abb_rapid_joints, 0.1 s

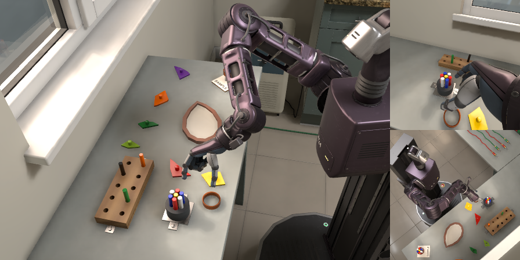R joints 125 16 -115 124 60 -67 154, 465 70 114, 22 48 -85, 91 -41 0, 43, tips 13 1 105, 13 77 106, 6 36 62, -8 34 55, -18 33 50. Torso joints 546. Base. Camera 477 672 874, -1 -72 -70, -100 7 -5
MoveAbsJ [125.0,15.8,-114.7,123.9,60.3,-67.1,154.2], vmax, fine, tool0;
g_MoveTo 43.4;
Set_thumb [12.6,0.9,104.8];
Set_index [12.7,77.5,105.5];
Set_middle [5.6,36.3,61.7];
Set_ring [-8.0,34.5,54.6];
Set_little [-17.9,33.0,50.0];
Set_torso [546.2];
Set_base [0.0,0.0,0.0];

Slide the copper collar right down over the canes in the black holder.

MoveAbsJ [122.9,15.7,-116.8,130.3,55.5,-68.0,156.9], vmax, fine, tool0;
g_MoveTo 44.7;
Set_thumb [12.7,-0.4,104.6];
Set_index [12.7,78.2,105.4];
Set_middle [5.6,36.3,62.7];
Set_ring [-8.0,33.5,55.6];
Set_little [-17.7,33.0,50.2];
Set_torso [547.2];
Set_base [-0.2,-0.2,0.0];
